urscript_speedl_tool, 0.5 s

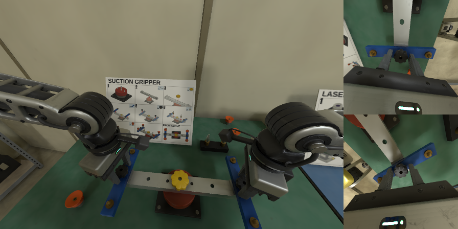R 192 331 130, 0 100 0, 42 0 91, 44. L -146 332 164, 0 100 0, -29 0 -96, 44. Base. Head 5 38. Camera 454, 0 61 79, 100 0 0

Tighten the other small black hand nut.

speedl(in_tool([0.000, 0.000, 0.000, 0.00, 0.00, -0.01]), a=5) # right
rq_move(212) # right
speedl(in_tool([0.000, 0.000, 0.000, 0.01, 0.00, -0.02]), a=5) # left
rq_move(212) # left
set_base([0.000, 0.000, 0.000])
set_head([0.00, 0.00])
